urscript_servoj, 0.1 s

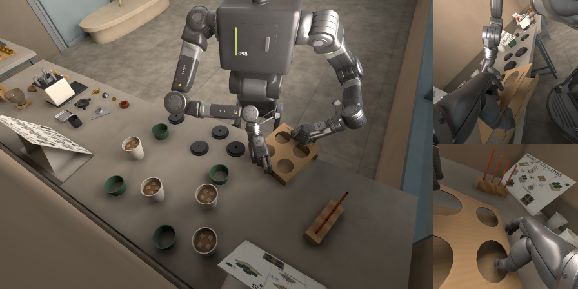R joints 47 13 -99 107 -3 -70 88, 323 114 24, 12 21 -97, 90 39 19, 67, tips 15 6 124, 23 88 125, 6 89 125, -10 40 66, -22 39 59. L joints -34 31 20 123 90 -77 -76, 202 240 63, 9 -31 -95, -26 91 -32, 28, tips 16 -17 106, 16 -77 108, 6 -43 74, -10 -41 66, -21 -39 60. Torso joints 387. Base. Camera 880 139 847, -58 -24 -78, -29 95 -9
servoj([0.8283, 0.2334, -1.7356, 1.8657, -0.0450, -1.2211, 1.5415]) # right
rq_move(76) # right
set_thumb([0.015, 0.006, 0.124]) # right
set_index([0.023, 0.088, 0.125]) # right
set_middle([0.006, 0.089, 0.125]) # right
set_ring([-0.010, 0.040, 0.066]) # right
set_little([-0.022, 0.039, 0.059]) # right
servoj([-0.5950, 0.5462, 0.3502, 2.1478, 1.5775, -1.3505, -1.3255]) # left
rq_move(182) # left
set_thumb([0.016, -0.017, 0.106]) # left
set_index([0.016, -0.077, 0.108]) # left
set_middle([0.006, -0.043, 0.074]) # left
set_ring([-0.010, -0.041, 0.066]) # left
set_little([-0.021, -0.039, 0.060]) # left
set_torso([0.387])
set_base([0.000, 0.000, 0.0000])

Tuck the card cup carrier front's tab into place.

servoj([0.8242, 0.2413, -1.7554, 1.8470, -0.0719, -1.1711, 1.5359]) # right
rq_move(78) # right
set_thumb([0.011, 0.007, 0.124]) # right
set_index([0.025, 0.089, 0.126]) # right
set_ring([-0.010, 0.041, 0.066]) # right
set_little([-0.021, 0.040, 0.059]) # right
servoj([-0.6225, 0.5124, 0.3650, 2.0956, 1.6304, -1.3524, -1.4314]) # left
set_index([0.016, -0.076, 0.107]) # left
set_base([0.000, 0.000, 0.0001])
